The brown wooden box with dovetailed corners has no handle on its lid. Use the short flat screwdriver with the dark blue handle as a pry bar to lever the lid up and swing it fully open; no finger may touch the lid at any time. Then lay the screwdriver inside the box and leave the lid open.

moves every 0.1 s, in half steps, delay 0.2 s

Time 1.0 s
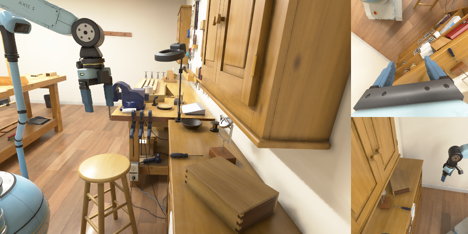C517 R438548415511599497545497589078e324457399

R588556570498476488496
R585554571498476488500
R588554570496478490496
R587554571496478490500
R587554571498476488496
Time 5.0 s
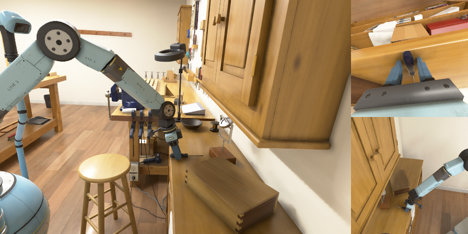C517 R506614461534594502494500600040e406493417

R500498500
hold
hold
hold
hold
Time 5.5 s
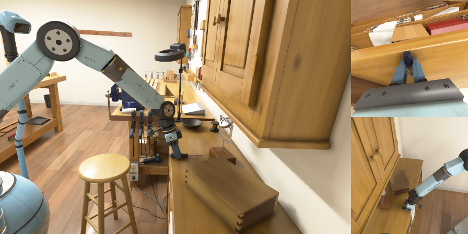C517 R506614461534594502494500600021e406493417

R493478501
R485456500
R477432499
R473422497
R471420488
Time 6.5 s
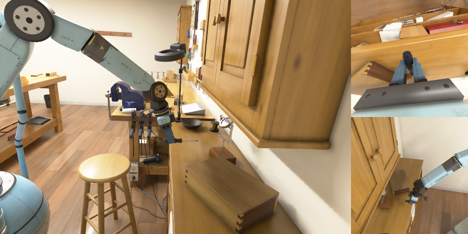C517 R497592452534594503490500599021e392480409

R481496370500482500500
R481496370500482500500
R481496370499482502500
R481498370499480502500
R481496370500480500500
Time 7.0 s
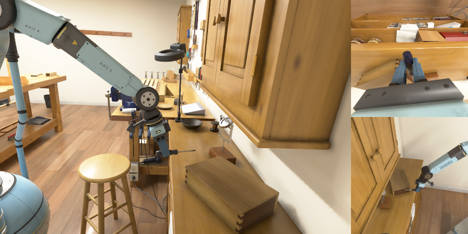C517 R492591419533594509474500597021e384475388

R479496370500482500500
R479496370500482500500
R481498370502482501500
R483498376500482500500
R488502389500482500500
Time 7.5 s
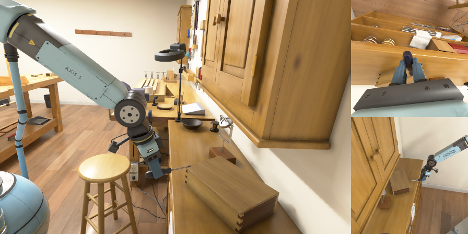C517 R487591385531594514457500590021e377475366

R500510422500486500500
R514518456500492500500
R528526490
R536532508498498499500
R538532518
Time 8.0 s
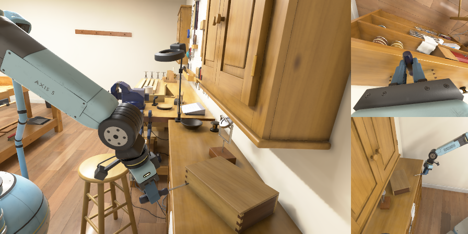C517 R487594363529594518447500585021e375480349

R531526520500500500500
R519512512
hold
hold
hold
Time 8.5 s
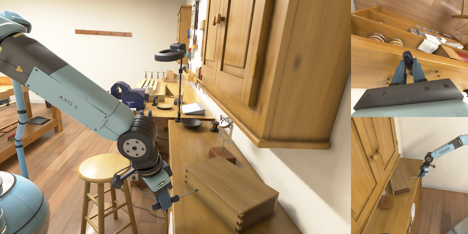C517 R495601367529594518446500584021e384486349

R511502509
R525508517500498500500
R531508520
R526502515
R519494512502500494500
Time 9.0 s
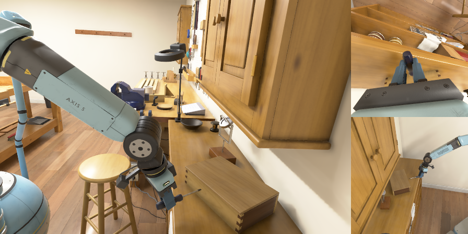C517 R498602369528594519446500584021e387488349

R514484508507500490500
R513472510510500482500
R520464515513500479500
R530452521513500479500
R541444526512500481500
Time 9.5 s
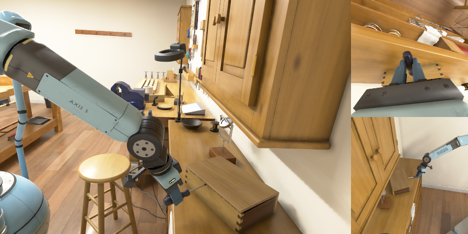C517 R503599372536590523446500584020e388489347

R549436534509500484500
R557438539508500486500
R566448545507500488500
R571462547507500488500
R576474552507500490500
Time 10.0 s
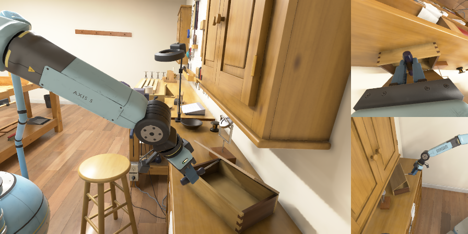C517 R516585380548582531446500584020e387490345

R577484550506500492500
R571492547505500493500
R563494542
R549496534
R535498526
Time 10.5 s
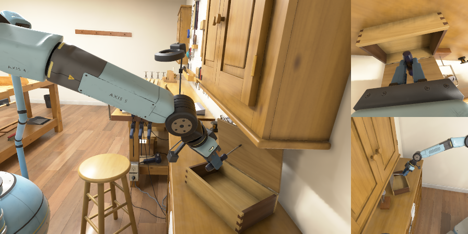C517 R535581393553577535446500584020e400498350

R523496516
R519498512
R510496508
R503496503
R499496502
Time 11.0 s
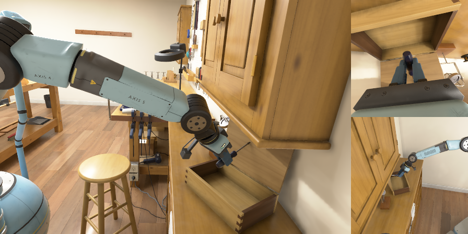C517 R543581398554577535446500584020e407503355

hold
hold
R484502491498510504500
R469510480498524510500
R463516480497538516500
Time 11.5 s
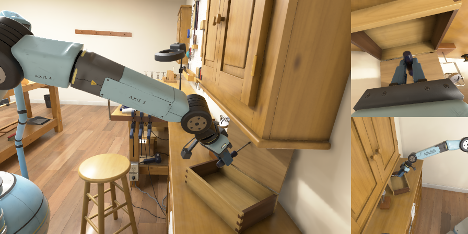C517 R543581398554577535446500584020e408503355

R468522484497550523500
R485520500496556524500e509474603
R503518514494558524500e525496610
R510518522494560524500
R511518526494560524500
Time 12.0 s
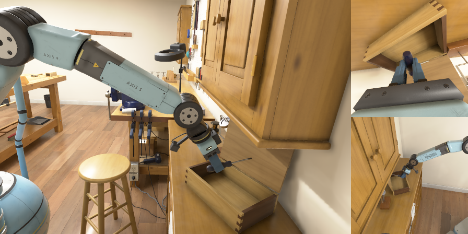C517 R537587395549586512484495599020e405493372

R508528523495552522500
R507540520496540516500
R502558512498524510500
R500572506
R500568500
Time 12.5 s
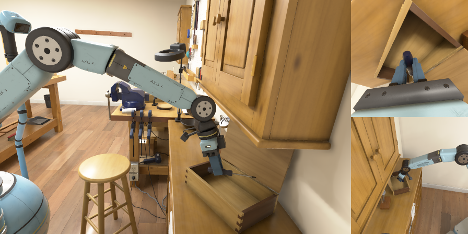C517 R539595400534594491528499596020e415500396

R499550502
R498534499
R498524499
R500512500
R499502502
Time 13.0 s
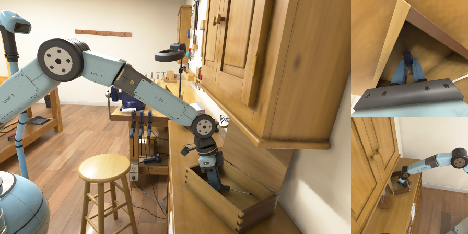C517 R539610400532594490530500595020e420506398

hold
hold
R500498500500500500516
hold
hold
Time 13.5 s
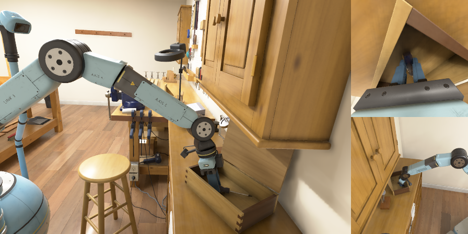C517 R539611400533594490530500595020e420507398

hold
hold
hold
R497488501
R495472502
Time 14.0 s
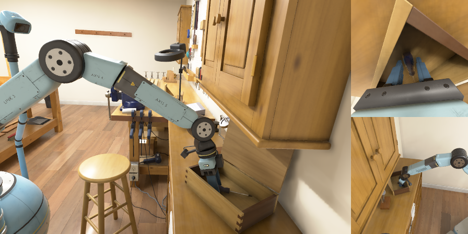C517 R539612400532594490530500595036e421507398

R493450501
R492430503
R483416499500500500509
R462416493
R440424483500500500519
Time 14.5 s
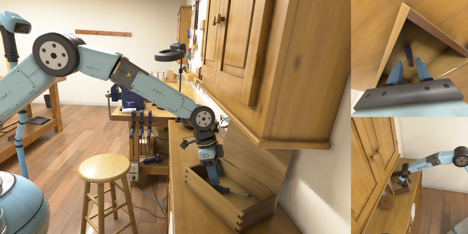C517 R538600401533594490530500595036e417503398

R418434478
R411442474500500500514
R416448473
R431458478499500502505
R450468485
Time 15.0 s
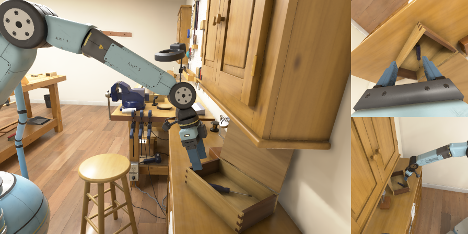C517 R520583395533594490530500595068e400486395

R469480491
hold
hold
hold
hold
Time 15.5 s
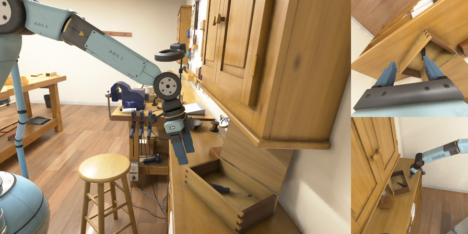C517 R511578392533594490530500595072e389478394

hold
hold
hold
hold
hold
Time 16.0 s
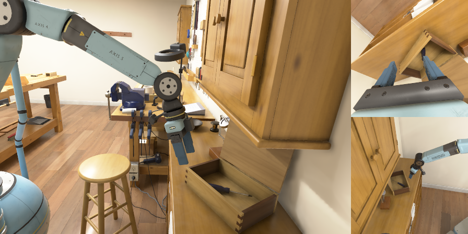C517 R511578392532594490530500595072e390478394

hold
hold
hold
hold
hold
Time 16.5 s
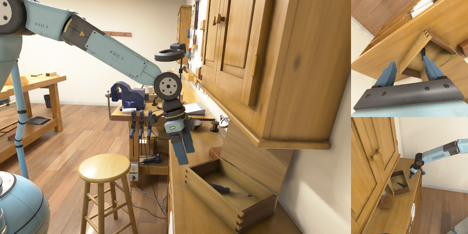C517 R511578392532594490530500595072e390478394

hold
hold
hold
hold
hold
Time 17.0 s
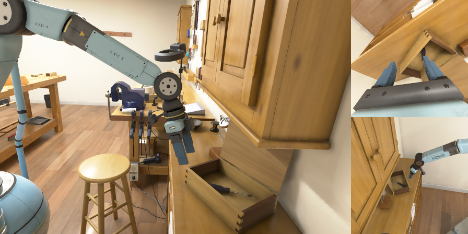C517 R511578392532594490530500595072e390478394

done
